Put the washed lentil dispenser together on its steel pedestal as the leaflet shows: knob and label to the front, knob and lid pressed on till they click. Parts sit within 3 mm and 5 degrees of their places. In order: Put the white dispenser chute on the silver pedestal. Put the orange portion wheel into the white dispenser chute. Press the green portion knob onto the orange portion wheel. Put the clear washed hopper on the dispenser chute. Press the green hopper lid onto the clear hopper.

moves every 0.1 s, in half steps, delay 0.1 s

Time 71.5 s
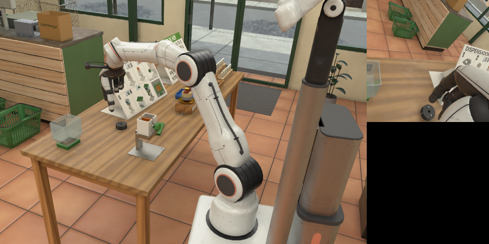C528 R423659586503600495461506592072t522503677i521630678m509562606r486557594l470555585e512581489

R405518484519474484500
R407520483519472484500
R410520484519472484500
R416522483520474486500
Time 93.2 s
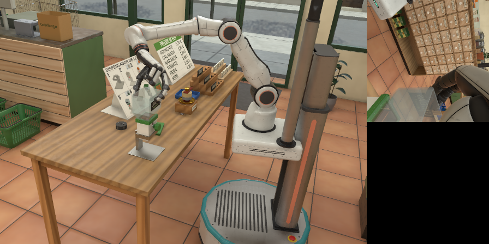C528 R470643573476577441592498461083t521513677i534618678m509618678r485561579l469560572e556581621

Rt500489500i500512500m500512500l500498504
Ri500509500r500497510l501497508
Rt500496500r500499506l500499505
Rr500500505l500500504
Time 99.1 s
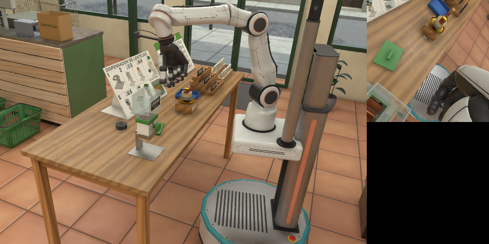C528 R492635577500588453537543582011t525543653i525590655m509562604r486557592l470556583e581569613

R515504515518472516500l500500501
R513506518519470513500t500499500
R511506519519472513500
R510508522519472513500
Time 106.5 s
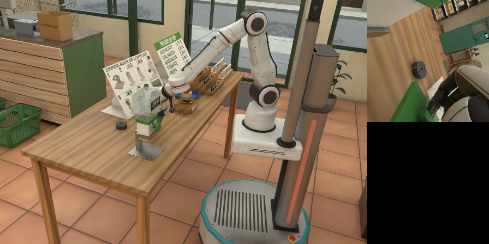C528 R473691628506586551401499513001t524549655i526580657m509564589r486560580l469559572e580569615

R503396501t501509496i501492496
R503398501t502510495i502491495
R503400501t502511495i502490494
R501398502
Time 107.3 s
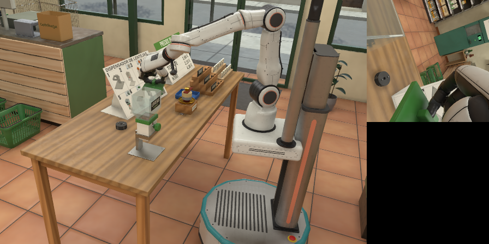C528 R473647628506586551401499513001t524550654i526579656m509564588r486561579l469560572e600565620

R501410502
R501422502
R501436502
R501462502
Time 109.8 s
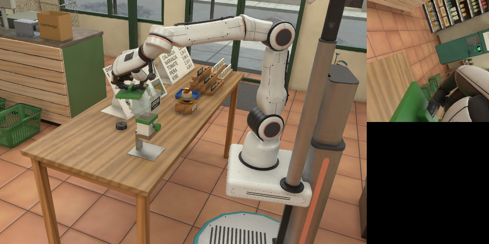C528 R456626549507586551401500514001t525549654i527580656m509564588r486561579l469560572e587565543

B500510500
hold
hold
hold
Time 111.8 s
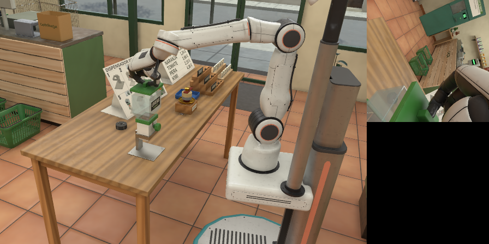C528 R470631575517585550408495540001t524550654i526579656m509564588r486561579l469560572e594565538

R499506498498502501500
R498514496496502502500t501505498
R499516498
R501512502
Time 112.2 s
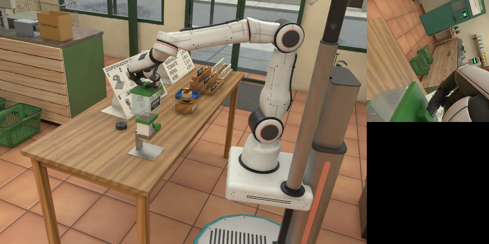C528 R469633574517586549409495541001t525549655i526580657m509564588r486561579l469560572e593565538

R501506502
hold
R502500499
hold
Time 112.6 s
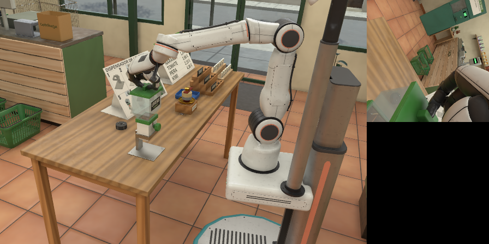C528 R469634575517586549409495540001t525549655i526580657m509564588r486561579l469560572e593565538

hold
R501498502498498501500
R503502501
R503508501
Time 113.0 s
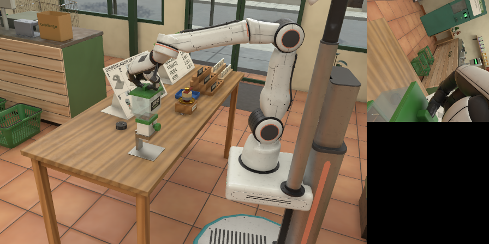C528 R469635575517586548408495540001t525549655i526580657m509564588r486561579l469560572e594565538

R501512502
R501512502
R503508501
R502504499
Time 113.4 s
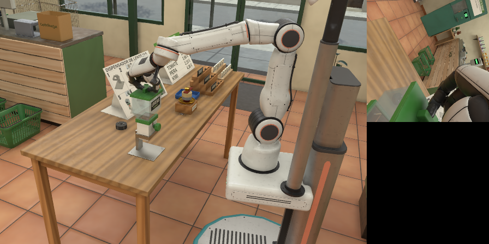C528 R469637575517586548408495540001t525549655i526580657m509564588r486561579l469560572e593565538

hold
Ri500494497
Rt502506497i501493496
Rt502508497i502492496
R501504502t502509496i502491495
R501508502t502510496i502490495
R503512501t502511496
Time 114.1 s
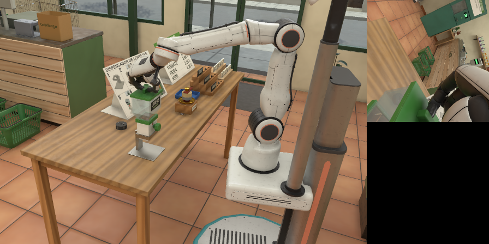C528 R469637575516586548408495540001t524549654i527579656m509564588r486561579l469560572e593565538

R503514501
R501518502
R501520502
hold
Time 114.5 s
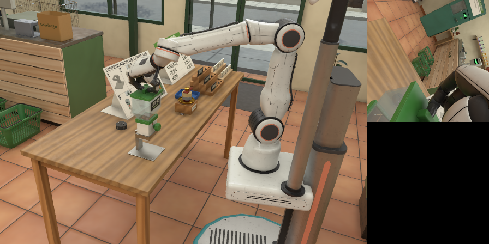C528 R469638575516586548408494540001t524550654i527579656m509564588r486561579l469560572e593564538

hold
R502510499
R502502499
R502492499
R503486501
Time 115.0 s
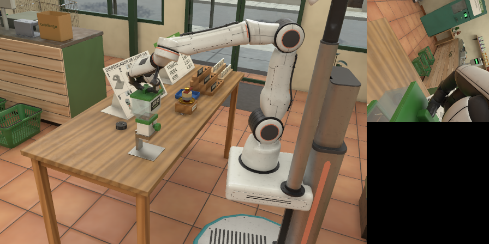C528 R469638574516586548408495540001t525550654i527580656m509564588r486561579l469560572e594565538

R501486502t501509496i501491495
Rt500508496i500492496
Rt500504498i500495498
hold
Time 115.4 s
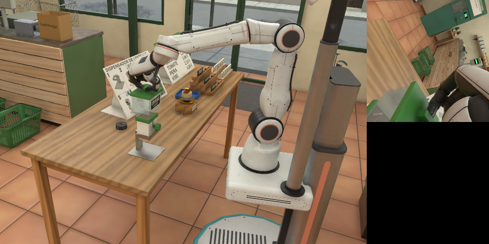C528 R469636575516586548408495540001t524550654i526580657m509564588r486561579l469560572e594565538

Rt501505498i501495497
hold
R502502499
R502504499t500507497i501494497
R501506502t500505498i501495498
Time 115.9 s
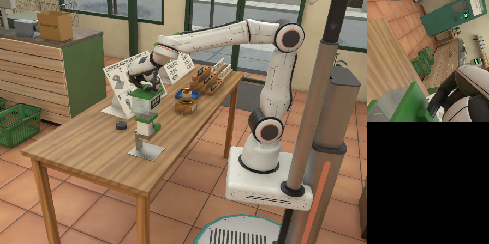C528 R469636574516586548408495540001t524549655i526580657m509564588r486561579l469560572e594565538

R501506502t500506497i501494497
Rt501505498i501495498
Rt501506498i501494497
Rt501507497i502493496
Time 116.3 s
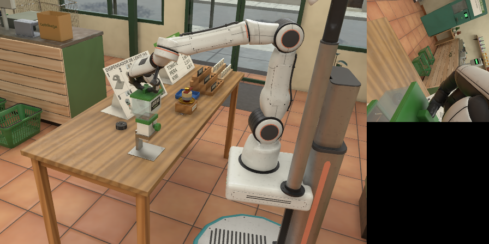C528 R469638575516586548408495540001t524549654i526580656m509564588r486561579l469560572e593565538

Rt501508497i502492496
Rt501510496i502491495
Ri501490495
Rt501511495i501489494
R502500499
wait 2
Rt501508497i502492496
Rt500503499i500497499
Rt500499500i500501500
Rt500498500
Rt500498500i500502500
Rt500498500i500502500
Rt500494500i499507499m500499503r500499502l500499502
Rt500488501i498514499m500499508r500496505l500500504
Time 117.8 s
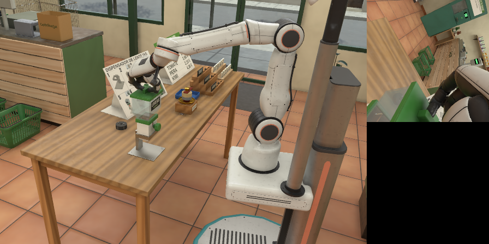C528 R469638574516586548408495540004t524548654i526582657m509564588r486561579l469560572e593565538

Rt501487502i499511500m500499508r500497508l500498505
Rt501489502i499505501m499500509l501497508
R501498502t501492500i500501500m499500508r500500504l501498505
R503480501t500489500i499506500m500499507r500500503
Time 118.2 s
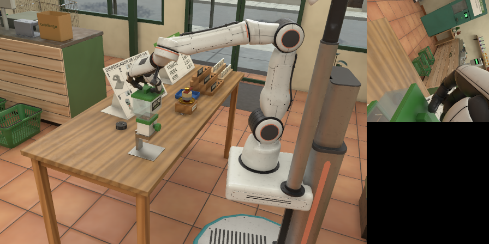C528 R469637574516586548408495540021t523536655i524595656m509563598r486557587l469557578e593564538

R506456499t499489503i499507500r500500503l501500502
R527440492t499498501m500500502r500500503l501500502
R553442485t500505499r500500503
R572450481t500507498m500500501r500500503l500499502
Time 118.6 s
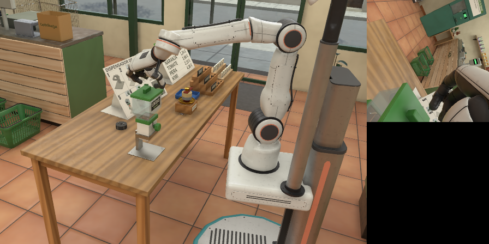C528 R472630574516586548408495540035t523525657i523601657m509562604r486557591l469556582e597565539

R578460478499500498500
R572470479
R556478484
R534488492l501500500
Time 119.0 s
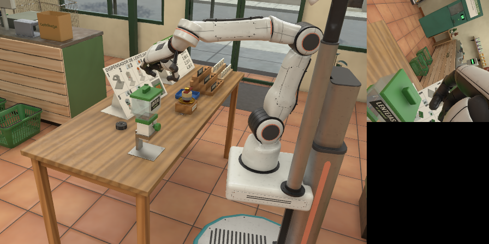C528 R487620569515586549408494539028t523532655i523601657m509562605r486557594l469555584e612567541

hold
hold
hold
hold
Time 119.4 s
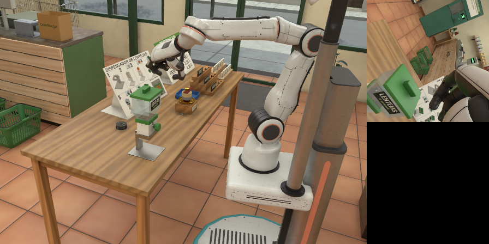C528 R491619568516586548408495539028t523532655i523601657m509562605r486557594l470556584e616568542

hold
hold
hold
hold
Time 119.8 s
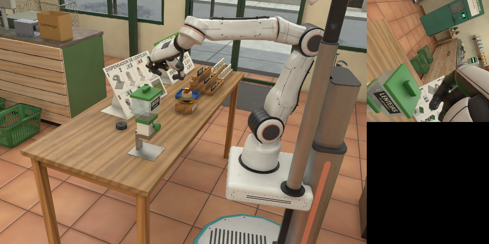C528 R491619568517586548408496539028t523532655i523601657m509562605r486557594l470556584e615568542

hold
hold
hold
hold
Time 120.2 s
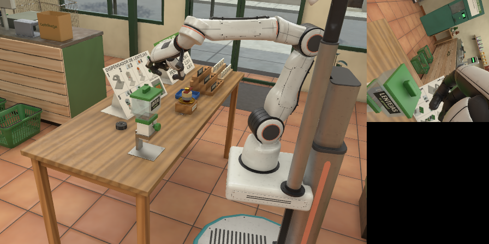C528 R491619568517586548408496539028t523532655i523601657m509562605r486557594l470556584e615568542

done
